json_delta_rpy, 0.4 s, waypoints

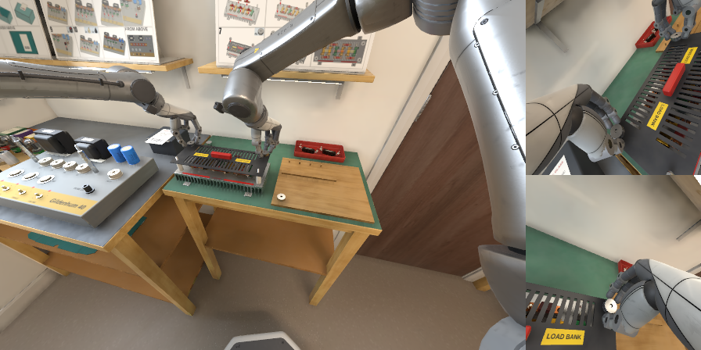R 632 -51 98, 0 0 -100, 77 -64 0, 26, tips 15 31 134, 26 72 135, 6 73 135, -11 45 61. L 718 212 99, -1 0 -100, -70 72 1, 26, tips 15 -30 134, 25 -72 135, 7 -72 135, -11 -45 60. Base. Head -5 41. Camera 139 -5 420, 75 -6 -65, -8 -100 0

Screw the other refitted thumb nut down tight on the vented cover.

{"right": {"position": {"x": -0.9, "y": -1.2, "z": -0.7}, "rotation": {"roll": 0.6, "pitch": 0.0, "yaw": 46.9}, "grip": 0.27, "thumb": {"thumb_x": 0.4, "thumb_y": -0.7, "thumb_z": 0.0}, "index": {"index_x": 0.0, "index_y": 0.3, "index_z": -0.2}, "middle": {"middle_x": 0.1, "middle_y": 0.6, "middle_z": -0.1}, "ring": {"ring_x": 0.0, "ring_y": -1.0, "ring_z": 6.2}}, "left": {"position": {"x": -1.4, "y": -2.2, "z": -0.4}, "rotation": {"roll": 0.3, "pitch": -0.2, "yaw": 36.3}, "grip": 0.27, "thumb": {"thumb_x": 0.4, "thumb_y": 0.8, "thumb_z": 0.0}, "index": {"index_x": 0.0, "index_y": -1.4, "index_z": 0.1}, "middle": {"middle_x": 0.0, "middle_y": -0.7, "middle_z": 0.3}, "ring": {"ring_x": 0.0, "ring_y": 0.4, "ring_z": 8.0}}, "base": {"forward": 0.2, "left": 0.1, "turn_left": 0.0}}
